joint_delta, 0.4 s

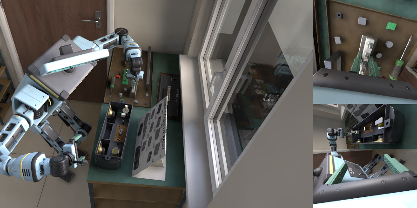R joints 108 89 -66 110 149 -80 -3, 394 -327 232, -5 85 -52, 37 -47 -80, 108. L joints 112 76 -79 128 -91 93 -20, 396 346 82, -1 0 -100, -95 -31 1, 22. Torso joints 336. Base. Camera 877 -946 1461, -15 65 -75, 92 36 13

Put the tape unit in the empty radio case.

R500501500500500500499500 L510499509500513514501488
